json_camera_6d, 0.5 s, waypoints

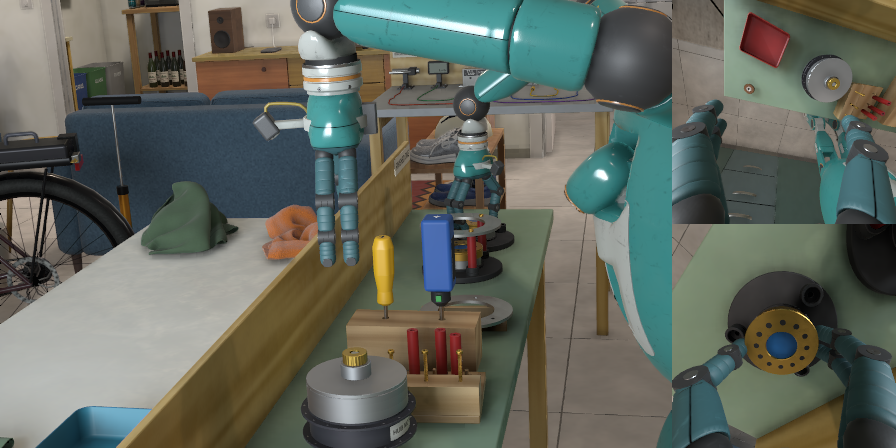R 282 -9 2202, 7 96 26, -81 21 -55, 71, tips 0 -48 145, 12 40 146, -12 40 146. L 8 7 1140, 7 96 26, 7 -26 96, 126, tips 0 75 145, 12 -74 147, -12 -74 147. Base. Camera 637, -7 -96 -26
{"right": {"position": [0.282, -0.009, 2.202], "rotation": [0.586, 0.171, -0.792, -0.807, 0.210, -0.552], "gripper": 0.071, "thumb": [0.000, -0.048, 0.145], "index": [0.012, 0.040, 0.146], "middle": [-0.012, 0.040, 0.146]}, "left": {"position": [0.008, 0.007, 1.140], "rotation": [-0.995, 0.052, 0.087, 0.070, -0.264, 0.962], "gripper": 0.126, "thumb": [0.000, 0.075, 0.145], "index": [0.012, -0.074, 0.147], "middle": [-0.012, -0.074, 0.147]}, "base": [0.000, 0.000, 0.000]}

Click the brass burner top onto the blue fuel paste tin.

{"right": {"position": [0.282, -0.009, 2.202], "rotation": [0.598, 0.169, -0.784, -0.798, 0.214, -0.563], "gripper": 0.057, "thumb": [0.000, -0.043, 0.145], "index": [0.012, 0.036, 0.146], "middle": [-0.012, 0.037, 0.146]}, "left": {"position": [0.009, 0.008, 1.139], "rotation": [-0.995, 0.047, 0.086, 0.071, -0.268, 0.961], "gripper": 0.126, "thumb": [0.000, 0.075, 0.145], "index": [0.012, -0.074, 0.147], "middle": [-0.012, -0.074, 0.147]}, "base": [0.000, 0.000, 0.000]}
